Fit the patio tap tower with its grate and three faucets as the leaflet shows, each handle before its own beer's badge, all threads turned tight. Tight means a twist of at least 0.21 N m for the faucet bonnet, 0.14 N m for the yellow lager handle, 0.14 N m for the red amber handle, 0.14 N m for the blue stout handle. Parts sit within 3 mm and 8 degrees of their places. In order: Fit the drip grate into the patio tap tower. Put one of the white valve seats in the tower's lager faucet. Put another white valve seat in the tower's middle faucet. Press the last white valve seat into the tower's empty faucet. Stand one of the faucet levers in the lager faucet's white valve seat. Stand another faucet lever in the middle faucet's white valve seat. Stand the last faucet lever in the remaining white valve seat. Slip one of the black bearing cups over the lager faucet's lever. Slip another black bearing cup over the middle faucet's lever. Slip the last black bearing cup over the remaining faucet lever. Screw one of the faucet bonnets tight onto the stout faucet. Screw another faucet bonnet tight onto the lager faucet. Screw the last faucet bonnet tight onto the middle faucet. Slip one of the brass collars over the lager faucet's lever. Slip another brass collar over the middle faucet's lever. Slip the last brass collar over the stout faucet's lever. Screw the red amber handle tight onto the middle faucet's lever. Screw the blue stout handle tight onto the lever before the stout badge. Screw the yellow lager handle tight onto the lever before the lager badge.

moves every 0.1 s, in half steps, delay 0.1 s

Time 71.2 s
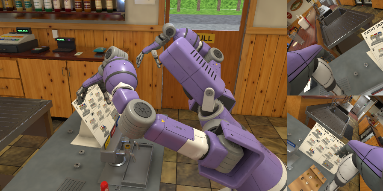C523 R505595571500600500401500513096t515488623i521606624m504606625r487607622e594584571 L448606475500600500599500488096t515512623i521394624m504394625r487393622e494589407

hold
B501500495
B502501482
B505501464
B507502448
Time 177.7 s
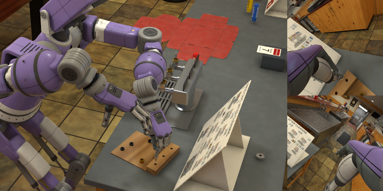C534 R498696508513599504598488484096t515488623i521606624m504606625r487607622e405683531 L522776579500600500440500580000t515461625i516443626m507456569r490459561e512721674

hold
L501496503
L501480520500496500500
L504462542500494500500
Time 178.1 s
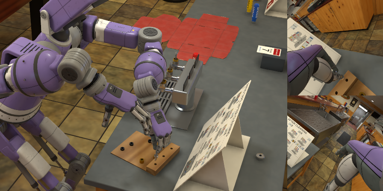C534 R498696508513599504598488484096t515488623i521606624m504606625r487607622e405683531 L523776579500600500440500580000t515461625i516443626m507456568r490459561e512721674

L505444574500490500500e513462571
L507438598500486500500e511454593
L508436613501484498500
L507436620500484500500
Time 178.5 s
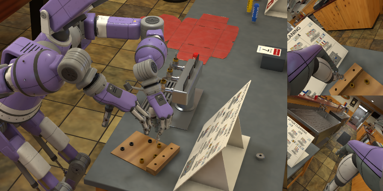C534 R498696508513599504598488484096t515488623i521606624m504606625r487607622e405683531 L524765595500600499434501575000t515461625i516443626m507456568r490459561e514715687

L505440619502484501500
L509442622502484501500e481468610
L508442624502484501500e470468612
L507446626500482500500e460474615
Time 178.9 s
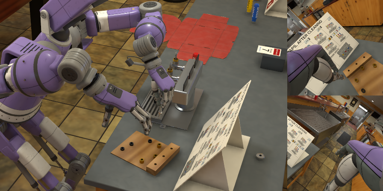C534 R498696508513599504598488484096t515488623i521606624m504606625r487607622e405683531 L525753619501600499426502567000t515461625i516443626m507456568r490459561e512708709

L507448626500482500500
L508454624502484501500
L509458627502482501500
L509466622502484501500t502495499
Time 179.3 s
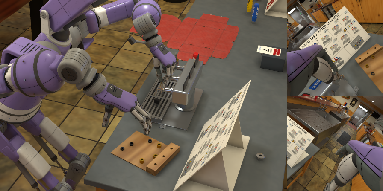C534 R498696508513599504598488484096t515488623i521606624m504606625r487607622e405683531 L527742645502600498419503558000t515461625i516443626m507456568r490459561e503705732

L505484596500488500500
L505502568500490500500
L503510533
L502506511502498501500
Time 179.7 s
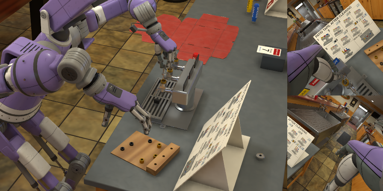C534 R498696508513599504598488484096t515488623i521606624m504606625r487607622e405683531 L527740661503600498414503551000t516461625i516443626m507456568r490459561e492707748

hold
hold
L502502501502512501500e493494508
L503506503503524499500
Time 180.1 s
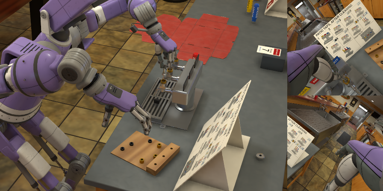C534 R498696508513599504598488484096t515488623i521606624m504606625r487607622e405683531 L528741663502600499414503551000t516461625i516443626m507456568r490459561e491708749

L503512503501520498500
L502514501500510500500
L500510500
hold
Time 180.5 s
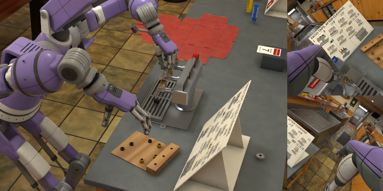C534 R498696508513599504598488484096t515488623i521606624m504606625r487607622e405683531 L528743663502600499421502561000t516461625i516443626m507456568r490459561e489708751

hold
hold
L500508500
L501516498
L501520498
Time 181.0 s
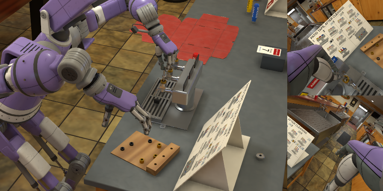C534 R498696508513599504598488484096t515488623i521606624m504606625r487607622e405683531 L528744663502600499421502561000t516461625i516443626m507456568r490459561e489709751

L500518500
L500516500
L500518500
L500520500
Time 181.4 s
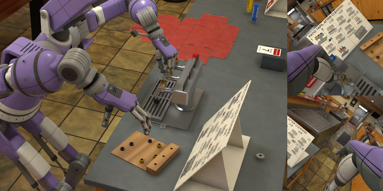C534 R498696508513599504598488484096t515488623i521606624m504606625r487607622e405683531 L528747663502600499421502561000t516461625i516443626m507456568r490459561e489710751

L499520502
hold
L498504499
Lt500495498
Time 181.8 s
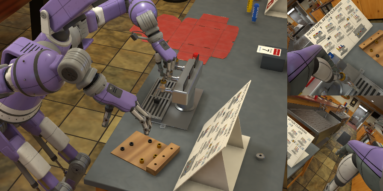C534 R498696508513599504598488484096t515488623i521606624m504606625r487607622e405683531 L528751663502600499421502561000t516461625i516443626m507456568r490459561e489712751

hold
Lt500496499i501504499
L500500500500502500500t500499500i500501500
Lt501500500i500499500
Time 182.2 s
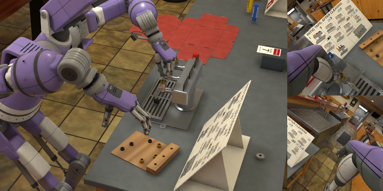C534 R498696508513599504598488484096t515488623i521606624m504606625r487607622e405683531 L528751663502600499421502561000t516461625i516443626m507456568r490459561e489712751

Lt501501500i500499500
L502498501t501502500i500498500
L502484501500498500500t500503500i499497500
L500468500t500507500i499495500m500500501r500500501
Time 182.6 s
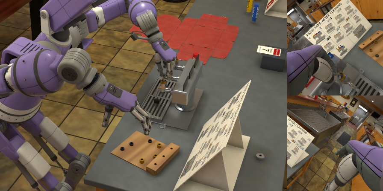C534 R498696508513599504598488484096t515488623i521606624m504606625r487607622e405683531 L528751663502600499421502562000t516463625i516441626m507456568r490459561e489712751

L498460499t499510500i499492500m500500502r500501503
L500462500i499495500r500501504
L500474500t499504499m499500502
L500490500m499500502r500500502
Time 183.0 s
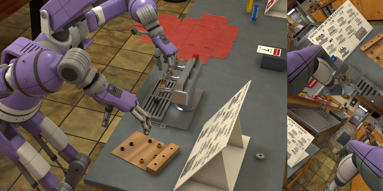C534 R498696508513599504598488484096t515488623i521606624m504606625r487607622e405683531 L528744663503600499421503561012t515472625i515434626m507456570r490460564e489709751

Lm500500502
Lm500500502r500500501
Lm500500502
Lt500504501i500494501
Lt499516503i499481502
